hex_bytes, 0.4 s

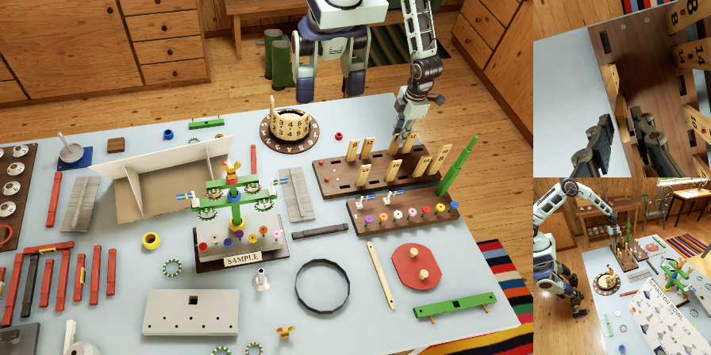R 460 1004 904, 0 100 -1, 19 -1 -98, 26. Base. Camera 1108, 0 81 58, 100 0 0

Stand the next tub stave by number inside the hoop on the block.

7FC805812800800800FFF800800800
